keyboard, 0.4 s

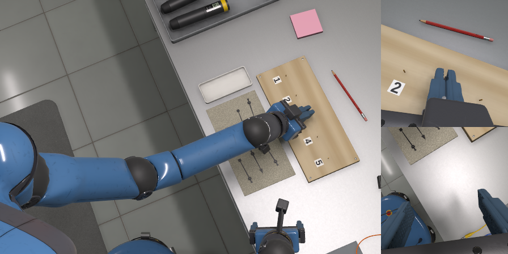R 64 1533 273, 5 90 43, 100 -6 0, 94. L 161 1627 601, 65 62 44, 56 0 -83, 5. Camera 1672, -9 94 33, 100 9 0

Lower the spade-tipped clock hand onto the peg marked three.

L> f5 x1
